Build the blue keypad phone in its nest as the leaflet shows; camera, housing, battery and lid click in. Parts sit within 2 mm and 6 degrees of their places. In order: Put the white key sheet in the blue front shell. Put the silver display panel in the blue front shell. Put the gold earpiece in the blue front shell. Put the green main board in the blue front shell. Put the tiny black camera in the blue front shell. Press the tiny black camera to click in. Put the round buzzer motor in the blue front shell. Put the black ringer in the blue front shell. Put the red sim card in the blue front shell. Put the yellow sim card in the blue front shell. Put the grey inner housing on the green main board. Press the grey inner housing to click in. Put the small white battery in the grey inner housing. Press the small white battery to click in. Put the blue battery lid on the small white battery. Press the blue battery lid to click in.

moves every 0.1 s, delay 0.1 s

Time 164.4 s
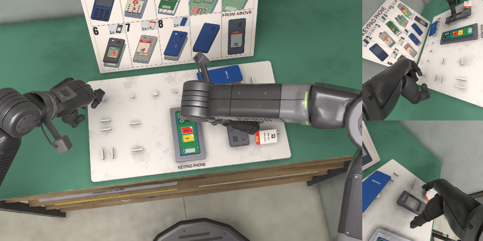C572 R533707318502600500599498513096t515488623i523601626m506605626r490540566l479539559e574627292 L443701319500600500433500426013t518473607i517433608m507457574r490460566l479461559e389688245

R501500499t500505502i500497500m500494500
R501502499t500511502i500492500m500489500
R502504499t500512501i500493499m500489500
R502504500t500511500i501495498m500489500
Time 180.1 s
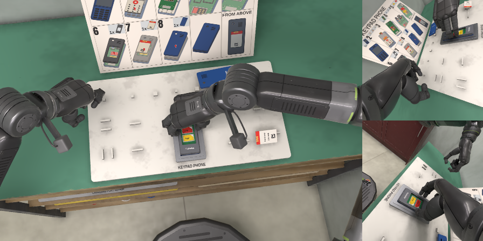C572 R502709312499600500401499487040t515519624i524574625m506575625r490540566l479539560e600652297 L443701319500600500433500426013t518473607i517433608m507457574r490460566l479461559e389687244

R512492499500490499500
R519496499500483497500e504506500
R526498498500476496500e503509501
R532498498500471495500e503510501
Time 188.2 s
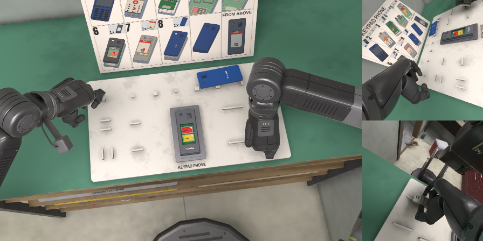C572 R548714310508597521503521402016t517525606i517569608m506545563r490541557l478541552e609660295 L443701319500600500433500426013t518473607i517433608m507457574r490460566l479461559e389687244

R469490501495528501500e483494508
R464494501495533502500r500501499l500501499e485498507
R461497501494537503500e488503506
R459498501494539504500e490504505
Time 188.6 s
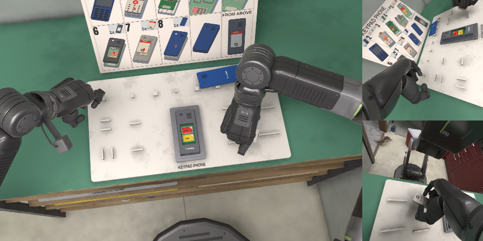C572 R533711310513599508459513410017t517525606i517569608m506545563r490542556l478542551e603659298 L443701319500600500433500426013t518473607i517433608m507457574r490460566l479461559e389687244

R458500501494541505500e495505503
R458499502495541506500e499503501
R460499501496539507500e503501499
R464499500497536507500e504498498
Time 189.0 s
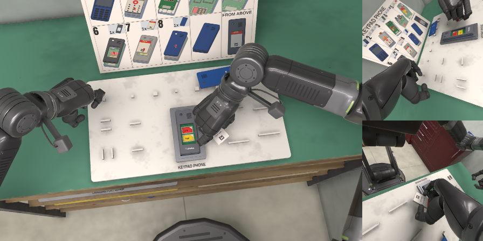C572 R515712310507600494416503446016t517525606i517569608m506545563r490542556l478542550e601660299 L443701319500600500433500426013t518473607i517433608m507457574r490460566l479461559e389688244

R469499500499532507500e503496498
R474499500500527506500e502494498
R481500499500520505500e502494498
R488501499500513504500
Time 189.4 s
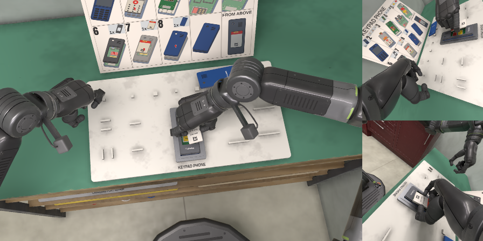C572 R503712310497600491402495483016t517525606i517569608m506545563r490542556l478542550e602657298 L443701319500600500433500426013t518473607i517433608m507457574r490460566l479461559e389687244

R496502499
R500503499
hold
R501500499
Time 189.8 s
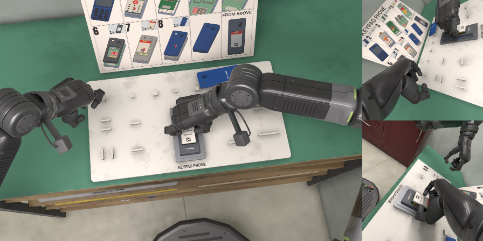C572 R502713310495599491401494487016t517525606i517569608m506545563r490542556l478542550e602657298 L443701319500600500433500426013t518473607i517433608m507457574r490460566l479461559e389687244

Rt499502500i501493497r500501500
hold
hold
hold
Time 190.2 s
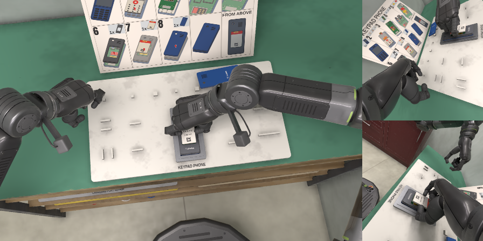C572 R502713310495599491401494487017t517525607i517568608m506545563r490543556l478542550e602657298 L443701319500600500433500426013t518473607i517433608m507457574r490460566l479461559e389687244

hold
hold
R501501500498500499500
R501503501496500499500
R500503500
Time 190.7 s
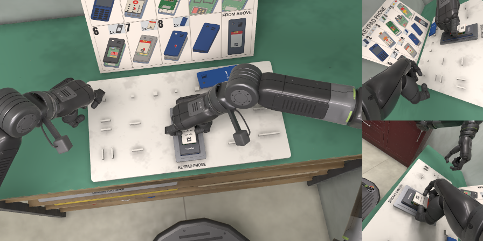C572 R502714310496599489401494487017t517525607i517568608m506545563r490543556l478542550e601658298 L443701319500600500433500426013t518473607i517433608m507457574r490460566l479461559e389687244

R500502500
R501501499
hold
hold
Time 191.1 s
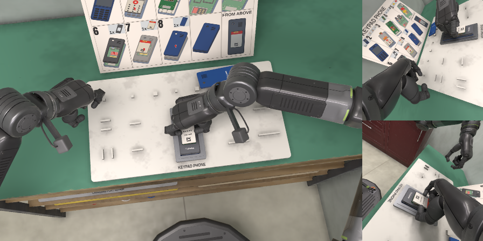C572 R502715311496599488401494487017t517525607i517568608m506545563r490543556l478542550e601659298 L443701319500600500433500426013t518473607i517433608m507457574r490460566l479461559e389687244

hold
hold
R500499499500499500500
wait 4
R501500499
R501501499
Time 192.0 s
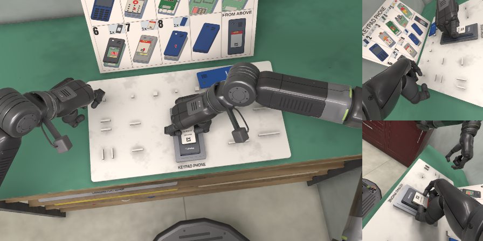C572 R502715310496599488401494487017t517525607i517568608m506545563r490543556l478542550e601659299 L443701319500600500433500426013t518473607i517433608m507457574r490460566l479461559e389687244

hold
R501500499
hold
hold
Ri501495498
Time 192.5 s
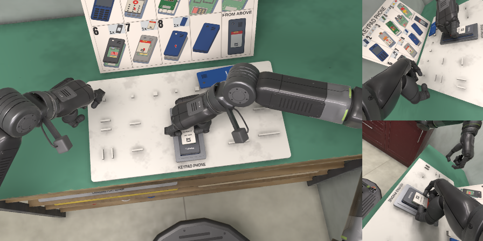C572 R502715310496599488401494487017t517525607i517568608m506545563r490543556l478542550e601660299 L443701319500600500433500426013t518473607i517433608m507457574r490460566l479461559e389687244

Rt500501500i500498500
Rt500499500i500501500
Rt500498500i500501500
Rt500497500i500502499
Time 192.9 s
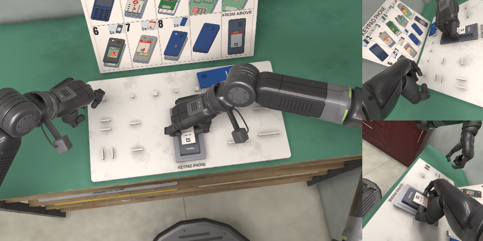C572 R502715310496599488401494487018t517524607i517569609m506545563r490543556l478542550e601660299 L443701319500600500433500426013t518473607i517433608m507457574r490460566l479461559e389687244

Rt500497500i500503500
hold
hold
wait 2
R501497499503500498500t500506500i500494499m500499512r500497510l501497509
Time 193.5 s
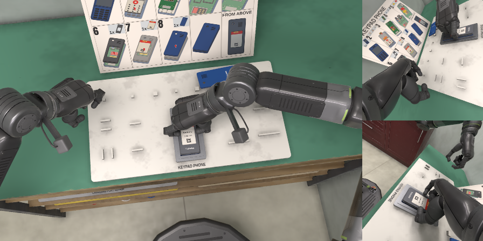C572 R502715310496599488401494487023t517521607i517572609m506545563r490543556l478542550e601660299 L443701319500600500433500426013t518473607i517433608m507457574r490460566l479461559e389687244

R500495500505501496500t501511500
R500496500504501497500t500511500i500494500
R500498499502500499500t500507500i500495500
Ri501495500
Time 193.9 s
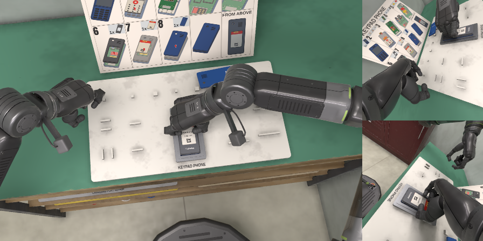C572 R502714311500600492401499487008t517531607i517566608m506544574r490540566l479539559e599656299 L443701319500600500433500426013t518473607i517433608m507457574r490460566l479461559e389687244

Rt500495499i501497499m500500499
Rt500495500i500498500m500500499
Rt501500500m500499500
Rt500502499i500497499m500500499r500500499
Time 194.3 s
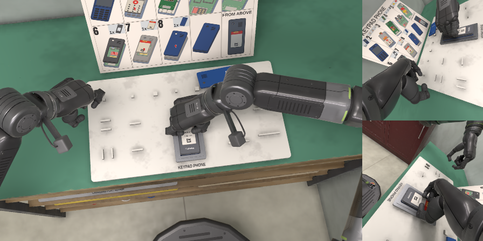C572 R502714311500600493401499487009t517529607i518562608m506544574r490540566l479539559e599656299 L443701319500600500433500426013t518473607i517433608m507457574r490460566l479461559e389687244

Rt500501500i500499500m500500501r500500501
R501502499t500501499i500499499r500500501
R501505499t500502500i500501500
R501506499
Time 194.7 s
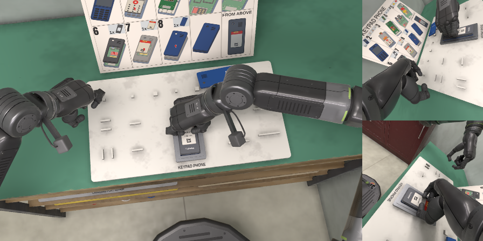C572 R502715311500600493401499487005t518532606i518560607m506543574r490540566l479539559e599657299 L443701319500600500433500426013t518473607i517433608m507457574r490460566l479461559e389687244

R501505499
R501506499
R501507499t500500501i500500501
R501508499i500501501
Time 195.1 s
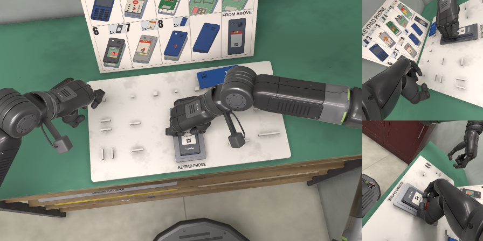C572 R502716311499600493401498487004t517533605i518561607m506543574r490540567l479539559e599658299 L443701319500600500433500426013t518473607i517433608m507457574r490460566l479461559e389687244

R501508499t500502500i500499500m500500499r500500498l500500499
Rt500504499i500496499m500500497r500500497l500500497
Rt500505499r500500497l501500497
Rm500500497r500500497l501501497
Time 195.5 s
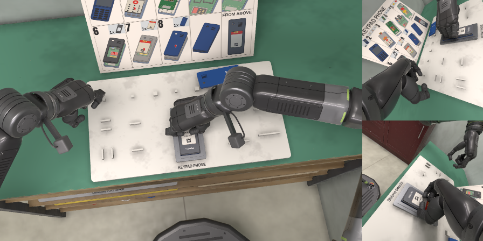C572 R501716311499600493401498487000t517536604i519559605m506543572r490540564l479539557e599658299 L443701319500600500433500426013t518473607i517433608m507457574r490460566l479461559e389688244

R503507499t500497503i499503503m500500502r500500502l500500502
Rt500494504i499504504m500500502r500500502
Rt500493504i499505504m500500502
Rt500492505i499506505m500501502r500500501l500500501
R501499500500500500500t500492505r500500501
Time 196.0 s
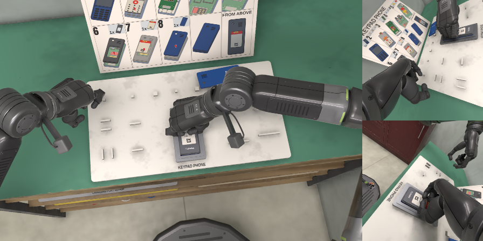C572 R501717311499600493401498487000t518537603i519558605m506543573r490540565l478539559e599658299 L443701319500600500433500426013t518473607i517433608m507457574r490460566l479461559e389688244

Rt500491505i498507505
Rt500492504i498507504
Rt500493504i498507504
hold
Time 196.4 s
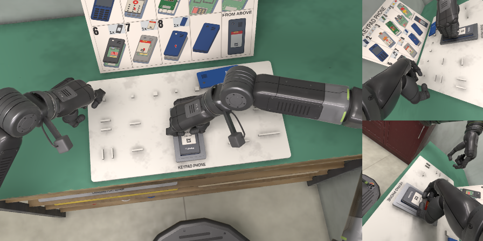C572 R501716311499600493401498487004t518532606i518559608m506544575r490540566l478539559e599658299 L443701319500600500433500426013t518473607i517433608m507457574r490460566l479461559e389687245

R500501499t500490503i498513503
R500497499t499483503i496520501
R500493499t499477502i496529500
R499490499t497468505i494538504
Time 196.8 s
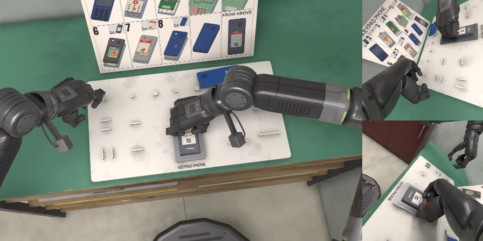C572 R502715311499600493401498487025t517519609i516575609m506544575r490540566l478539559e600657299 L443701319500600500433500426013t518473607i517433608m507457574r490460566l479461559e389688244

R499490499t497479509i498521511
R500490499t499491513i501507515
R502491501500502500500t501498511i502496511
R506489506500507500500t501500506i501497505
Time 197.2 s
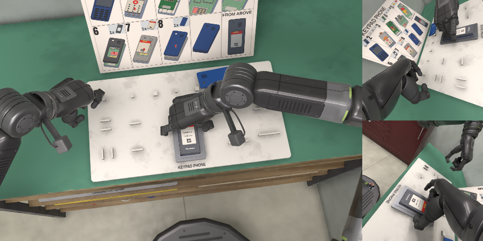C572 R501712311499600493401498487057t515499620i514597623m506544575r490540566l478539559e599656299 L443701319500600500433500426013t518473607i517433608m507457574r490460566l479461559e389687244

R510488513501514500500t502501503e508485493
R513489519501522500500t500500501
R516492525501529500500t499500500
R520496530502534500500
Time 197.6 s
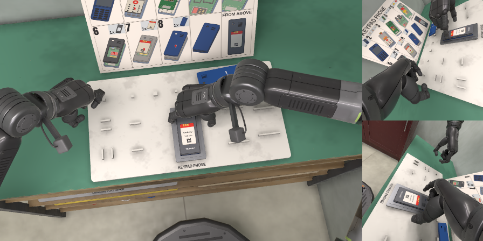C572 R505708317498600494401498511055t516500625i515595625m506544575r490540566l478539559e603651296 L443701319500600500433500426013t518473607i517433608m507457574r490460566l479461559e389688244

R522498534502537499500e504472487
R523499536502540499500e496468488
R522499537502541499500e491471491
R522498536502540499500e488480496
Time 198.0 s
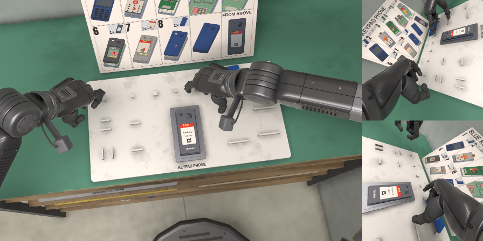C572 R515707334497600499425498567055t515499624i515595625m506544575r490540566l478539559e605637289 L443701319500600500433500426013t518473607i517433608m507457574r490460566l479461559e389687244

R521499534501538498500e487494503
R519499532501535498500
R516500527501530498500
R512499521501523499500
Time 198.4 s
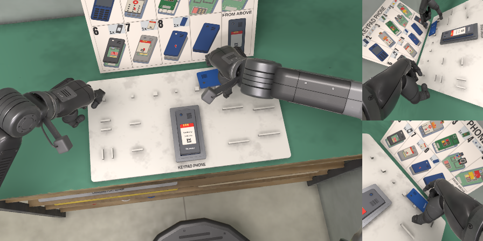C572 R522707348498600501466499594055t515499624i515595625m506544575r490540566l478539559e600635290 L443701319500600500433500426013t518473607i517433608m507457574r490460566l479461559e389688244

R508499512501515499500
R505500505501507499500
hold
hold
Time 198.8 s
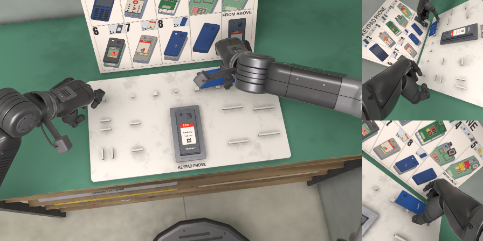C572 R524707351499600502479498598055t515499624i515595625m506544575r490540566l478539559e598635291 L443701319500600500433500426013t518473607i517433608m507457574r490460566l479461559e389687244

R500499499
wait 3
R500499499
hold
hold
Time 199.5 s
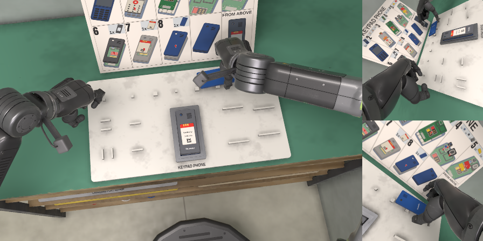C572 R524707351500600502479498598055t515499624i515595625m506544575r490540566l478539559e597635291 L443701319500600500433500426013t518473607i517433608m507457574r490460566l479461559e389687244

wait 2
Rt500498500i502502500m499500506
Rt500494500i505506500m499504525
Rt500491499i506508500m499528544
Rt500491499i506507500m498552541
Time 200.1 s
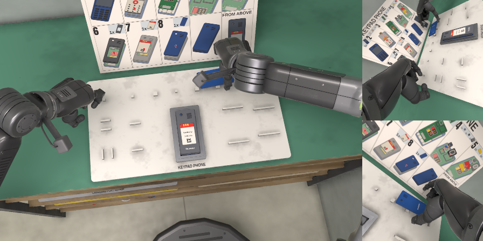C572 R524707351500600502479498598067t515493624i519601625m504550603r490540566l478539559e597635291 L443701319500600500433500426013t518473607i517433608m507457574r490460566l479461559e389687244

Ri504505499m500554522
Rm503532504
Rm502515499
hold
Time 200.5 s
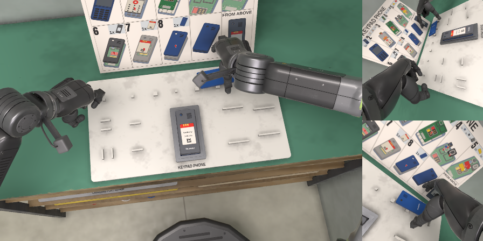C572 R524707351500600502479498598096t515488623i523606624m506603625r490540566l478539559e597635291 L443701319500600500433500426013t518473607i517433608m507457574r490460566l479461559e389687244

hold
hold
R501501499t500508501i500496501m500495500
R501503499t500514501i500491501m500489500
R501505499t500515501i500488501m500487501
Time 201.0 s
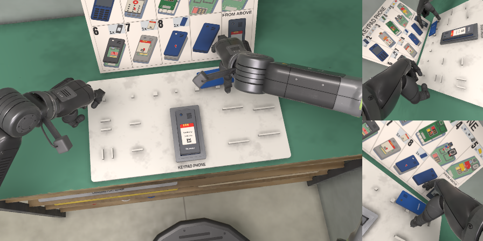C572 R524708351500600502479498598095t515493624i523603625m506603625r490540566l478539559e597635291 L443701319500600500433500426013t518473607i517433608m507457574r490460566l479461559e389687244

R501504499t500513500i500488500m500487500
R501504499t500506500i500489500m500488500
R501503499t500507500i500490500m500494500 L501499499
R501502499i500496500m500495500
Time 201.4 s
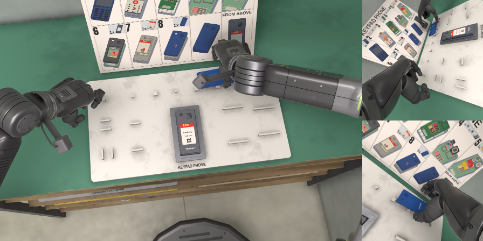C572 R524710351500600502479498598063t515508624i523585626m506585625r490540566l478539559e597636292 L443701319500600500433500426013t518473607i517433608m507457574r490460566l479461559e389687244

R501501499t500501500i500501500m500499500
R501501499t500505500i500499500m500497500r500500499
Rt500501500r500500501
Rt500503500r500501500
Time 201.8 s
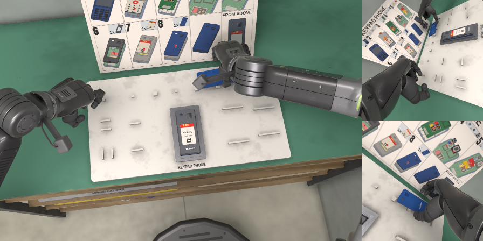C572 R524711351500600502479498598055t515512624i523583626m506582625r490540566l478539559e597636292 L443701319500600500433500426013t518473607i517433608m507457574r490460566l479461559e389688244

Rt500499500i501498500r500500501
hold
Ri500499500
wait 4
R501502499
R501505499
R501507499e501509504
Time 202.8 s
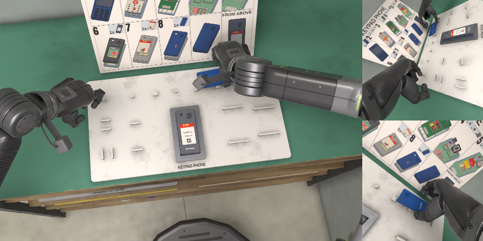C572 R524712351500600502479498598055t515512624i524582626m506582625r490540566l478539559e597637293 L443701319500600500433500426013t518473607i517433608m507457574r490460566l479461559e389688244

R501507499e503513505
R502507499
R502506499
R501505499
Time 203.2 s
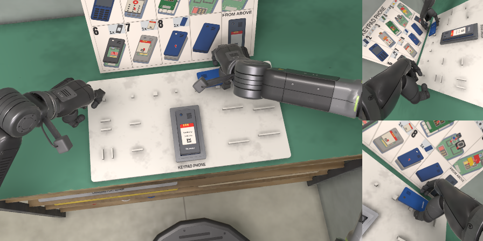C572 R524715351500600502479498598055t515512624i523582626m506582625r490540566l478539559e598641294 L443701319500600500433500426013t518473607i517433608m507457574r490460566l479461559e389688244

R501503499
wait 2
R500499499
hold
R501499498
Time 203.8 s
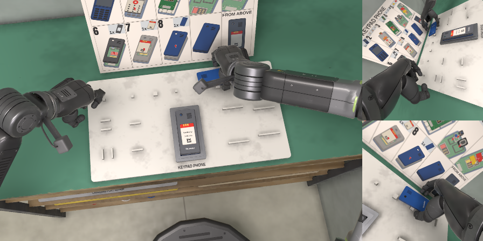C572 R524716351500600502479498598055t515512624i523582626m506582625r490540566l478539559e598641294 L443701319500600500433500426013t518473607i517433608m507457574r490460566l479461559e389688244

R502499497
R502499496
R502499494
R503498492
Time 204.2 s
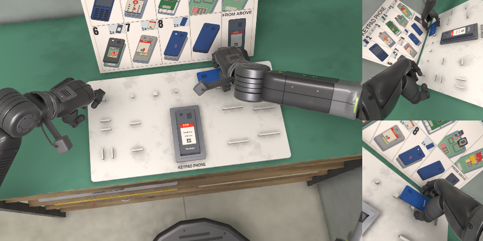C572 R525716350500600502479498598055t515512624i523582626m506582625r490540566l478539559e599641294 L443701319500600500433500426013t518473607i517433608m507457574r490460566l479461559e389688244

R503498491
R502499491
R503500491499501500500
R503500491
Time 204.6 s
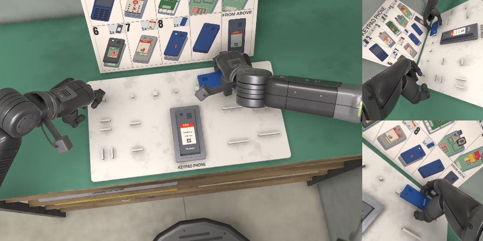C572 R526716347500600502479498598056t515512624i524582626m506582625r490540566l478539559e601641293 L443701319500600500433500426013t518473607i517433608m507457574r490460566l479461559e389688244

R503499492
R502499493
R502499494m501500500
hold
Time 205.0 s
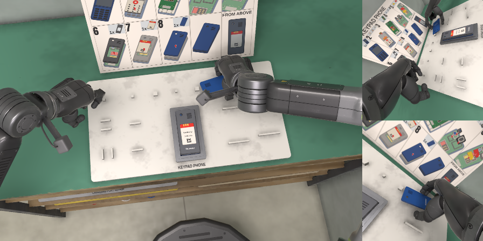C572 R526716344500600501480499598056t515512624i523582626m506583625r490540566l478539559e602640292 L443701319500600500433500426013t518473607i517433608m507457574r490460566l479461559e389688244

R501499498
hold
R500499501m500499500
R500499502
R500499503
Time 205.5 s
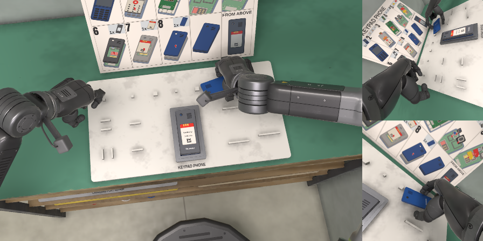C572 R526716344500600501480499598055t515512624i523582626m507582625r490540566l478539559e602640292 L443701319500600500433500426013t518473607i517433608m507457574r490460566l479461559e389688244

R500499502
hold
hold
hold
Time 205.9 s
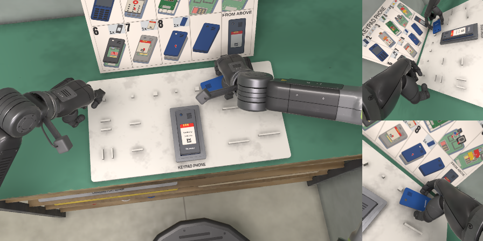C572 R526716345500600501480499598055t515512624i523582626m507582625r490540566l478539559e601641293 L443701319500600500433500426013t518473607i517433608m507457574r490460566l479461559e389688244

hold
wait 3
R501499500501494500500
R501499500501489500500e505501498
R501500499501489500500
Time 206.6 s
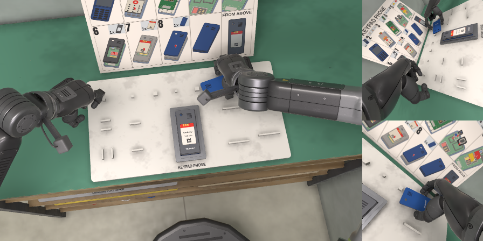C572 R526716345500600502472498596055t515512624i523582626m507582625r490540566l478539559e603641292 L443701319500600500433500426013t518473607i517433608m507457574r490460566l479461559e389688244

R501499499501491500500
R501500499500494500500
R501499500
hold
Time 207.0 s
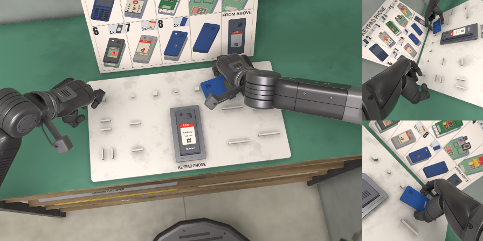C572 R526717345500600502464498593055t515512624i523582626m507582625r490540566l478539559e604641292 L443701319500600500433500426013t518473607i517433608m507457574r490460566l479461559e389687244

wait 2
Rt500506500i500494500m500494500
Rt500511500i500489500m500489500
Rt500505500i500498500m500498500r500500499
Rt500508499i500498499m499498499r500500497l501501498
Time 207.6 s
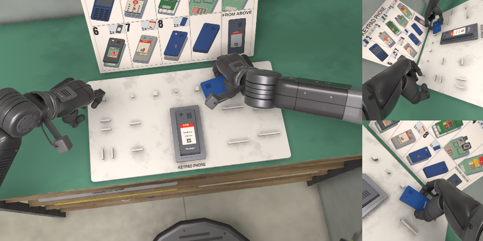C572 R526716345500600502464498593047t515515625i524577626m507577626r490540566l478539559e604641292 L443701319500600500433500426013t518473607i517433608m507457574r490460566l479461559e389687244

Rt501509498
Rt501509499i500495500m500495499r500500497l501500497
Ri500495500r500500497l500500498
Rt500508499r500500497l500500498
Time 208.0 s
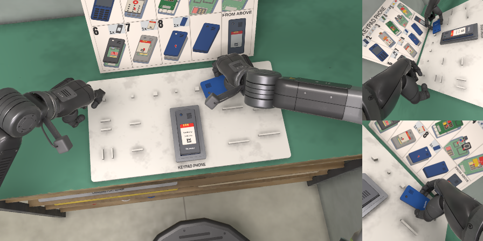C572 R526716345500600502464498593046t515517624i524578626m506578625r490540563l479540556e604641292 L443701319500600500433500426013t518473607i517433608m507457574r490460566l479461559e389687244

Rr500500497l500500498
R500497499r500500497l500501498
R500495499
R500491498500502500500r500501497l500501498
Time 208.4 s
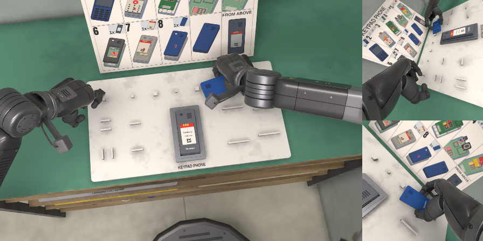C572 R526716345500600502464498593046t515516624i524577626m507577625r490540559l479540554e604641292 L443701319500600500433500426013t518473607i517433608m507457574r490460566l479461559e389687244

R499487496500505500500
R495484492500510501500
R492485488500517500500r499501499l500501499
R489488484500524500500e473481502
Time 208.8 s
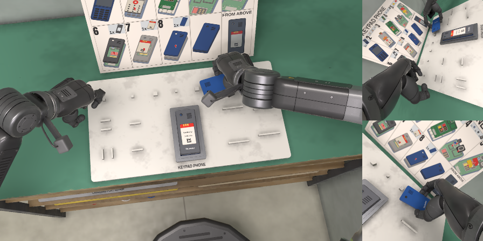C572 R525711343499600502474498596046t515516624i524577626m507577625r490541557l478541552e601637291 L443701319500600500433500426013t518473607i517433608m507457574r490460566l479461559e389687244

R486492480500529500500
R485496477500534500500i499495499r500502499l500500499
R483498475500537500500
R482499474500540500500e444491505
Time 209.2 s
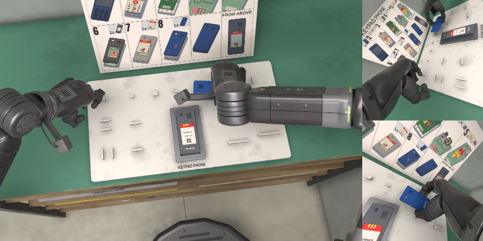C572 R519709335500600502517498598046t515516624i524577625m507577625r490542556l478542551e585631293 L443701319500600500433500426013t518473607i517433608m507457574r490460566l479461559e389687244

R481500473500541500500e446504508
R481499473500541500500e451511508
R482500473499540500500e453512505
R483499475499538500500e458509501
